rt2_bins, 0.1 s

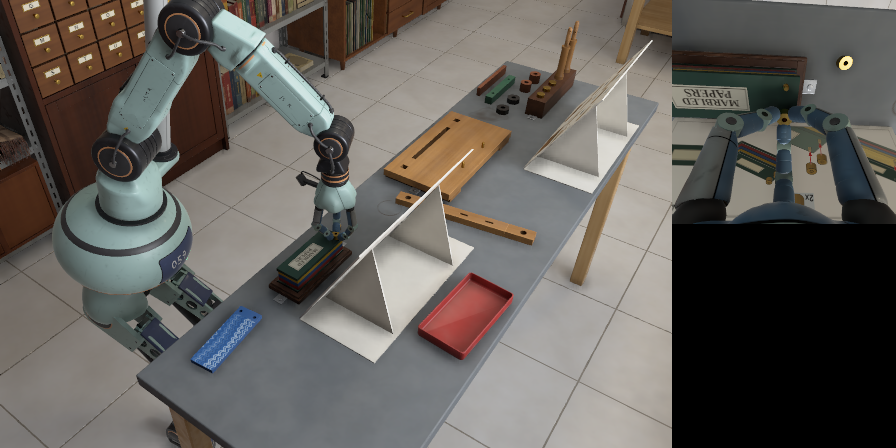R 437 58 75, 0 0 -100, 69 72 0, 12, tips 0 -14 146, 12 7 146, -12 7 146. Base. Camera 812 -952 1004, -27 72 -64, 94 34 -1

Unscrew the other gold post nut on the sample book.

0 128 128 128 127 127 171 255 128 128 128 128 128 128 128 128 128 128 128 128
